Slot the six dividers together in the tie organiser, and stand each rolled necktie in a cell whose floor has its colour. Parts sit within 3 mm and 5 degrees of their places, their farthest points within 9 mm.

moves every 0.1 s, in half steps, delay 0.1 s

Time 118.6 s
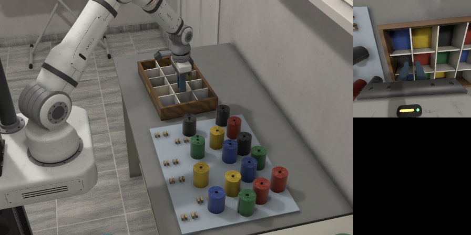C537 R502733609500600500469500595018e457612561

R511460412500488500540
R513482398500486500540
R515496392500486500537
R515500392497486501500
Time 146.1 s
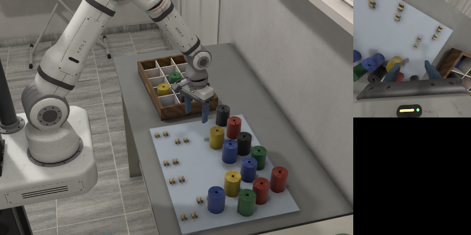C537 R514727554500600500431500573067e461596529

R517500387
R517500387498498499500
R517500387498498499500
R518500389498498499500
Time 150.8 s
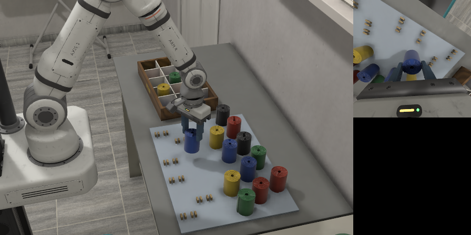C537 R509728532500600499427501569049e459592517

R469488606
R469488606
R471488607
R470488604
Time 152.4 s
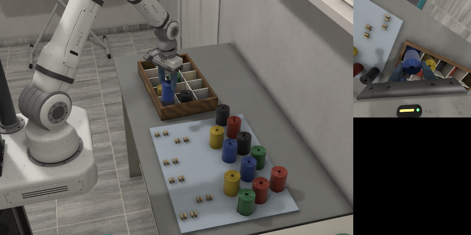C537 R490725598500600500427500569049e448598550

hold
R498500499505500498500
R500506500509500493500
R501528498507500492500
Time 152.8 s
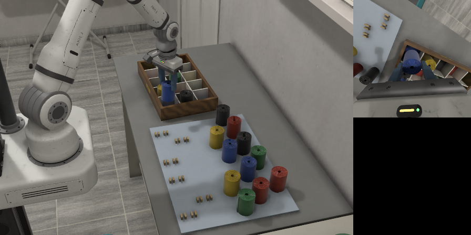C537 R490725598501600502427500569049e447598550

R500552500504498495500
R500562500
R500556500
R498538499
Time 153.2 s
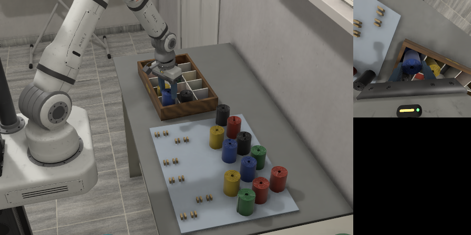C537 R490734598504600505427500568049e450601553

R500524500
hold
hold
R500500500
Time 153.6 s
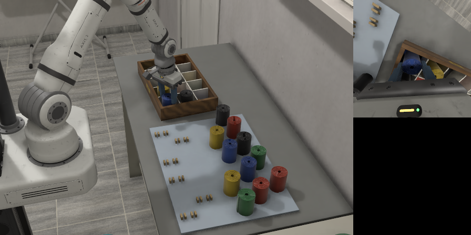C537 R490740598505600505427500568049e452604556

hold
hold
hold
R500500500500500500512
hold
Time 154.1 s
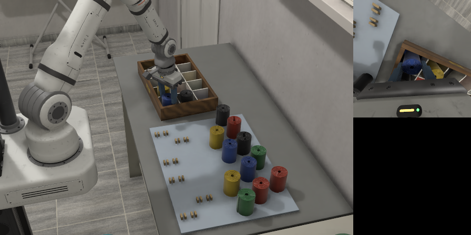C537 R490740598505600505427500568049e452604556

hold
hold
hold
R500486500
R503466497
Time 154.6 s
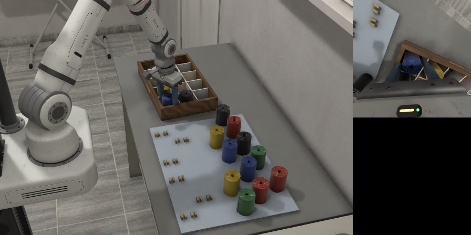C537 R490740598505600505427500568061e452604556

R517448478
R535440458500500500506
R552454436499500502500
R563476423497498503500
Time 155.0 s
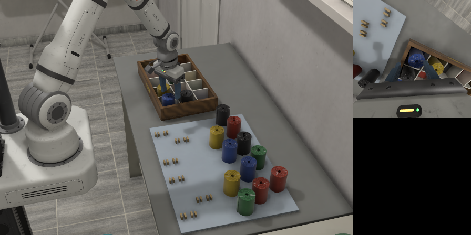C537 R493730594505600505427500568061e450599549

R570494415
R573500414497498501500
R571500413497498503500
R570502415495498502500
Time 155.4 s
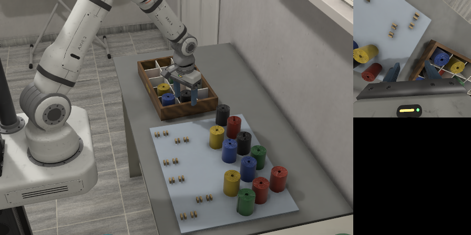C537 R508727576503600504426499567067e457597539

R570504415
R570504415497498501500
R567504418497498501500
R560510426497498501500
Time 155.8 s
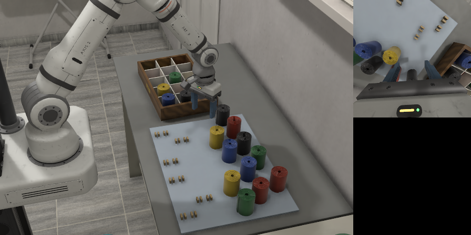C537 R523728558501600502425499566067e465600531

R542516450
R523520472
R509518488498500499500
R501512496
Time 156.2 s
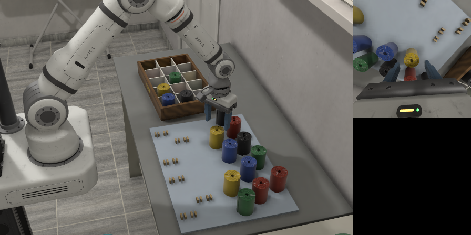C537 R532731547500600501424499565067e472604526

hold
hold
hold
R497516501
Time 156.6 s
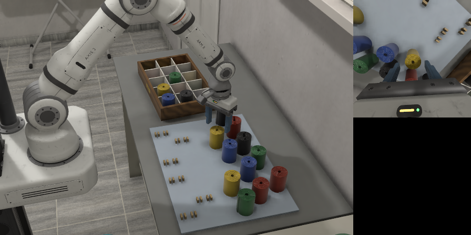C537 R532732546500600500424500565067e473605526

R497530503
R497532503
R499524502
R500514500
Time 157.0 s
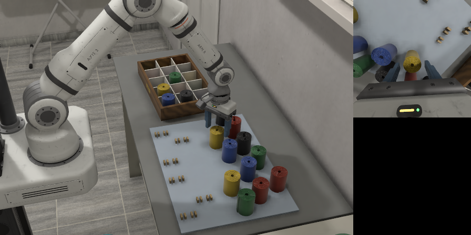C537 R532738547500600500424500565067e475607527

R500508500500500500480
R500504500
R498504499
hold
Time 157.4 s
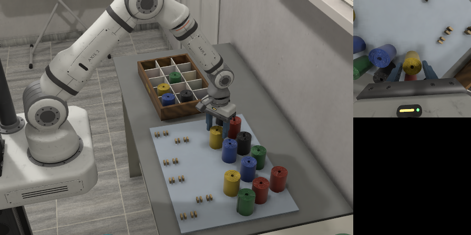C537 R532740547500600500424500565051e476608528

hold
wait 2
R500482500
R500456500
R498426506
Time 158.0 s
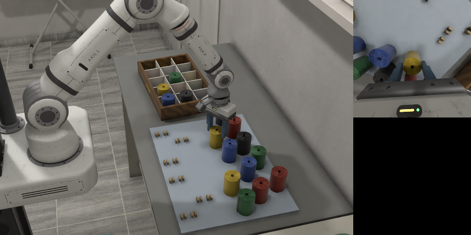C537 R532739547500600500424500565049e476608527

R495410519
R489422552
R484446584
R480474604
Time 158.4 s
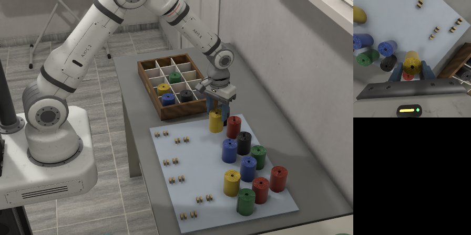C537 R531722552500600500424500565049e467600527

R478492609
R478500611
R478502611
R478502611
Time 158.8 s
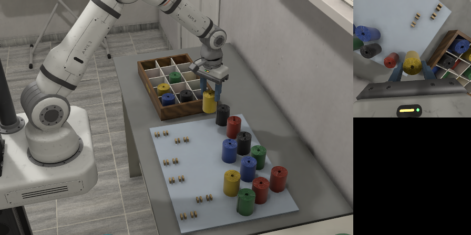C537 R526719575500600500424500565049e464602538

R478502611
R478500611
R478502611
R478502611
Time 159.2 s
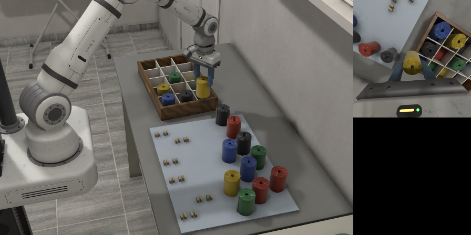C537 R522720598500600500424500565049e463607550

R478502611
R477500609
R477502607
R479506603
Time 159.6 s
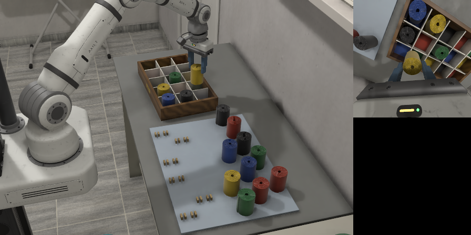C537 R517720622500600500424500565049e461616562

R483510592
R487516563
R492520533
R498516512
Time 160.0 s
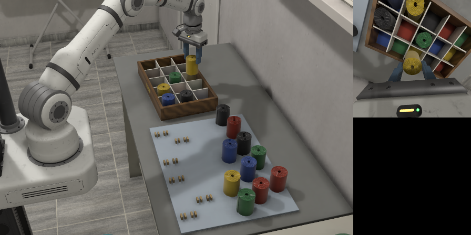C537 R513722641500600500424500565049e460628573

R501510503
hold
hold
hold
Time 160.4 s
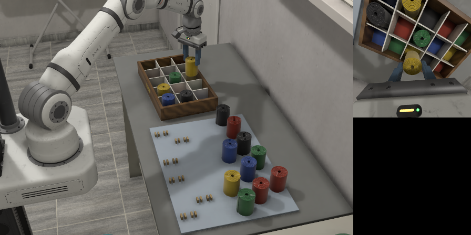C537 R513725643500600500424500565049e460630574

hold
R498514499
R499532497
R499548497
R500554500
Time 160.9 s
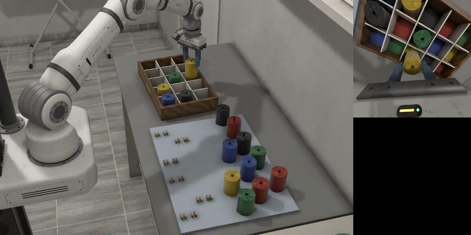C537 R513728642500600500424500565049e461632575

R500550500
R500536500
R500522500
R500514500
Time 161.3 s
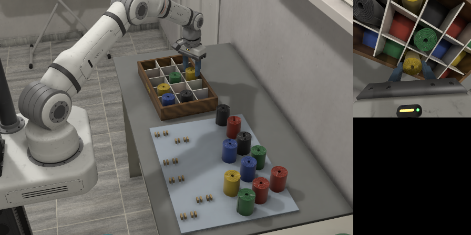C537 R513738642500600500424500565049e462637577

R500508500
hold
hold
R500500500
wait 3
R500500500500500500512
hold
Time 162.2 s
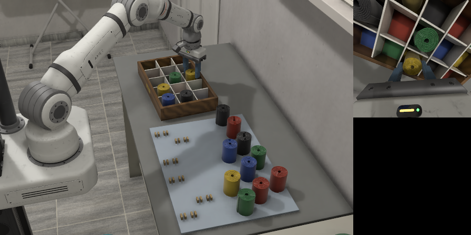C537 R513740642500600500424500565049e463638577

hold
hold
hold
hold
R500492500
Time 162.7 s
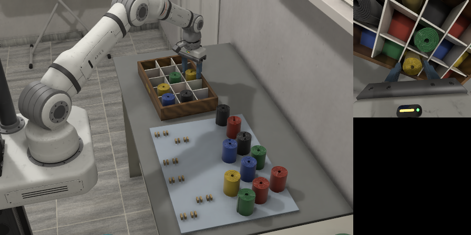C537 R513740642500600500424500565061e463638577

R498476499
R498456493
R501432479
R508428456500498500506
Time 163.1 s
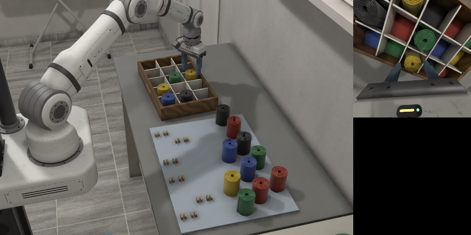C537 R513733641500600500424500565061e462635576

R515444426500496500500
R518470406499494502500
R520490396499494502500
R518500394498494499500
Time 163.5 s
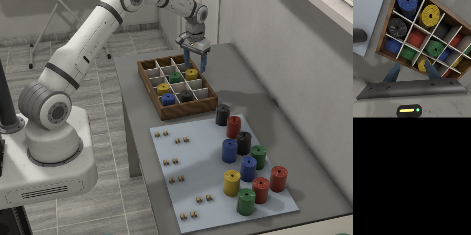C537 R516723625500600501422499563067e461621566

R519504392498494499500
R519504392500494500500
R519504392500496500500
R518502394498496499500
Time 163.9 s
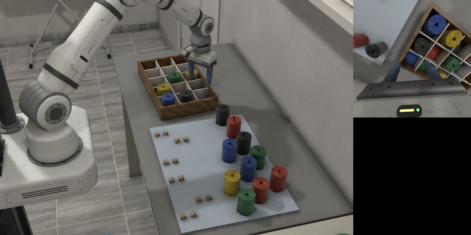C537 R520724602500600501420499559067e463611554

R518502394498494499500
R520504394500494500500
R520504394500494500500
R518502394498494499500
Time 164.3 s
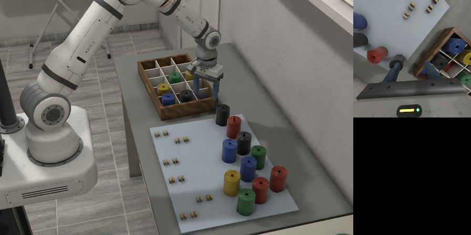C537 R524725580500600501417500556067e465605543

R519502392497494501500
R519502392
R518504394500496500500
R518504394500494500500
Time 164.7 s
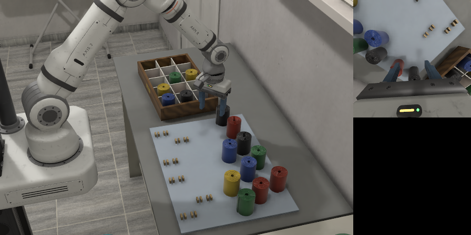C537 R528726557499600500415499553067e467602531

R520502394498494499500
R521504393498494499500
R518504394498494499500
R518504394500494500500
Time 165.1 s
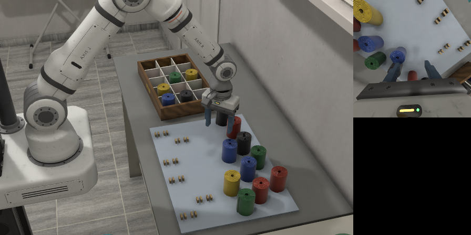C537 R532727534500600500413500549067e470600520

R518502394500494500500
R519504392498494499500
R519504392498496499500
R520506396498496499500
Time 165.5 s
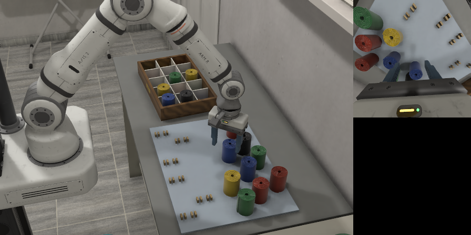C537 R536727511500600500411500545067e472601509

R516508406500496500500
R513512424500496500500
R507518452
R504520478498498499500
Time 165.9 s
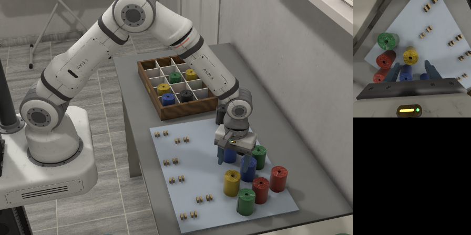C537 R540730493500600501410499543067e475603498

R502516494
hold
R500502500
hold
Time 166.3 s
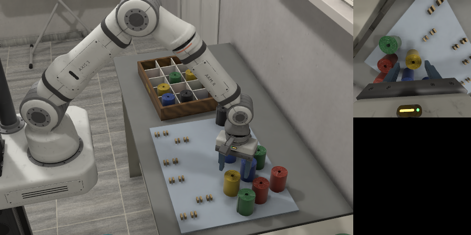C537 R540732491500600500409500542067e477605497

hold
R497514503
R496528505
R496532505
R499526502
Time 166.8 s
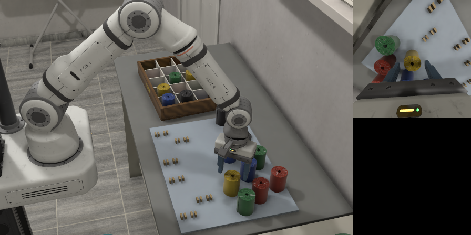C537 R540736492500600500409500542067e479607497

R500516500
R500508500500500500480
R500504500
R500504500
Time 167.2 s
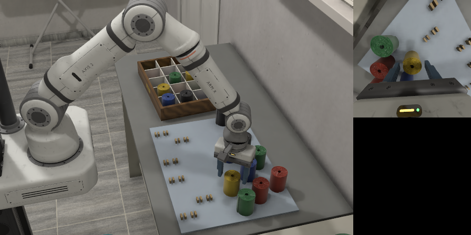C537 R539739492500600500409500542067e481609497

hold
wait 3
R498500499500500500497
hold
hold
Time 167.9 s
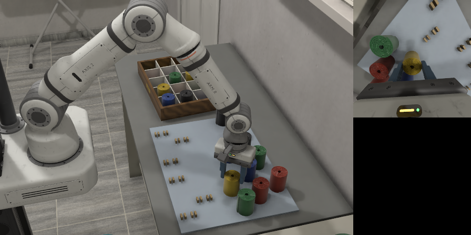C537 R539740492500600500409500542049e481609497

hold
R500480500
R499456502
R498426506
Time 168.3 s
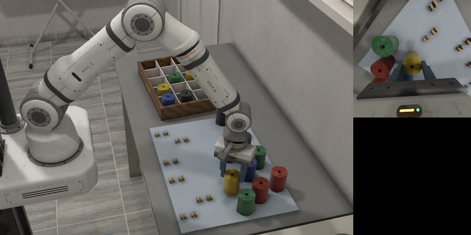C537 R539737492500600500409500542049e480608497

R494412517
R487422546
R478444577
R470468598
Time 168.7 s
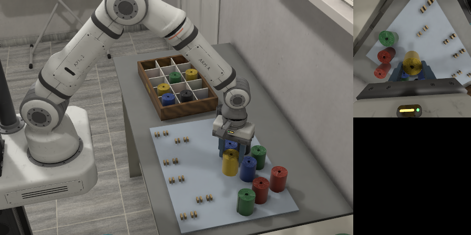C537 R538723496500600500409500542049e471599500

R468486603
R467498605
R469500606
R469498606
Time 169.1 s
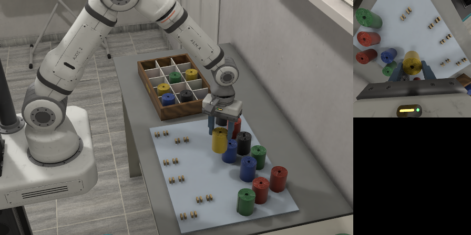C537 R531719521500600499409500542049e465595510

R467498605
R467500605
R469500606
R469500606
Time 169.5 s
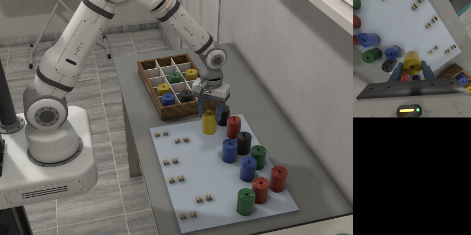C537 R524718543500600499409500542049e461594521

R467498605
R467498605
R469498606
R469500606
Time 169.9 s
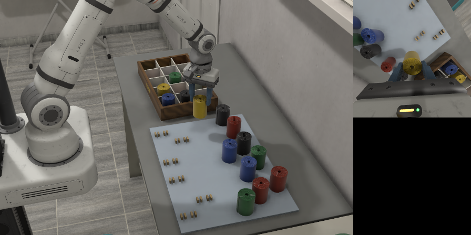C537 R517718566500600499409500542049e459595531

R467500605
R467498605
R466498607
R467498605
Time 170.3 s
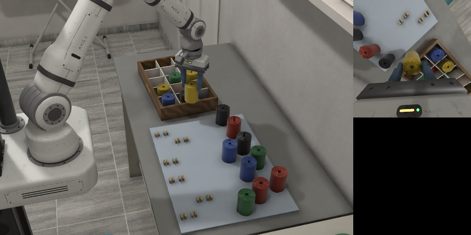C537 R510718588500600499409500542049e456598542

R467498605
R469498606
R469500606
R467500605
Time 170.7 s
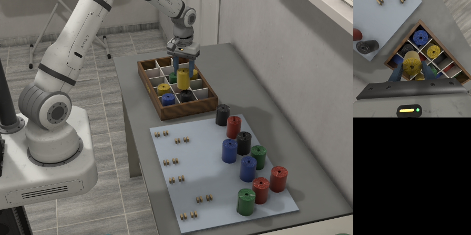C537 R503718611500600499409500542049e453604554

R467498605
R467498605
R467500605
R469500606
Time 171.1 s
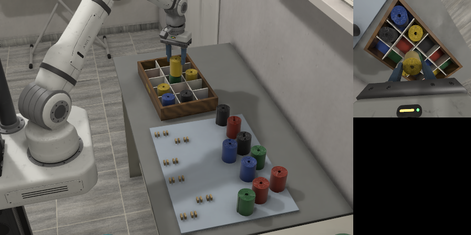C537 R496718634500600499409500542049e451612566

R469498606
R468500603
R468502603
R471512594
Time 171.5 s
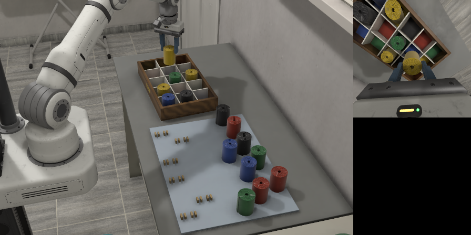C537 R490718656500600499409500542049e448625578

R476522581
R486530550
R493530523
R498520506
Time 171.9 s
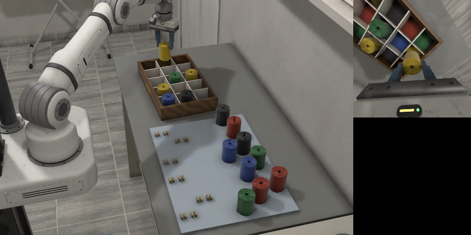C537 R485723670500600499409500542049e447642589

R500510500
hold
hold
hold
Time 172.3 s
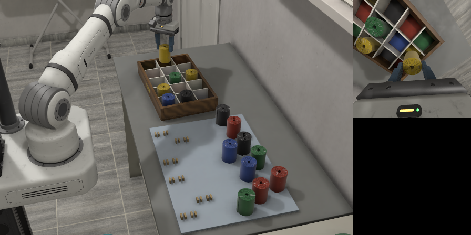C537 R485725671500600500409500542049e447644589

hold
R500514500
R502530501
R502548501
R502554501
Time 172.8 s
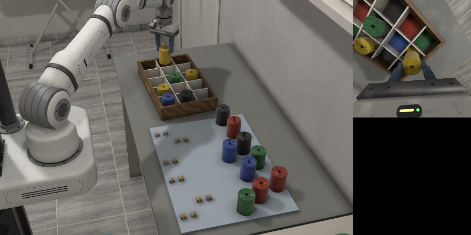C537 R485729671500600500409500542049e447646590

R500548500
R500534500
R498522499
R498516499
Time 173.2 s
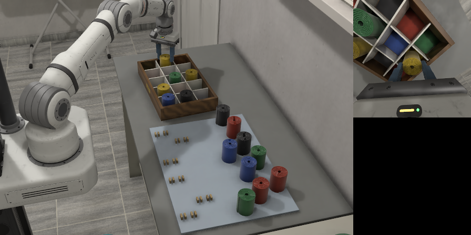C537 R486738671500600500409500542049e448651591

R500508500
hold
hold
R500500500
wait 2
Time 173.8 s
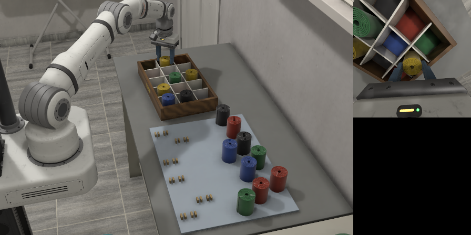C537 R486740671500600500409500542049e448652591

hold
R500500500500500500512
hold
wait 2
R500492500
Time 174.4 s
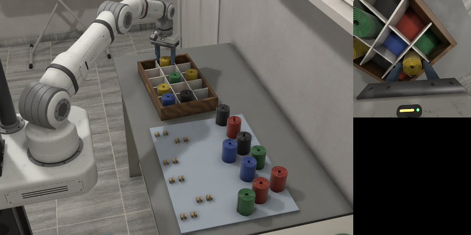C537 R486740671500600500409500542061e448652591

R501476498
R505456487500502500500
R515442461500504500500
R526442435500506500506
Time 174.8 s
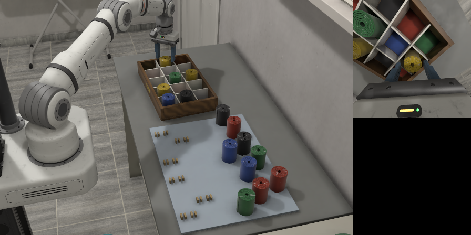C537 R486736670500600500410500543061e448648590

R535462413500508500500
R540484400500508500500
R541496396500508500500
R541498396500508500500
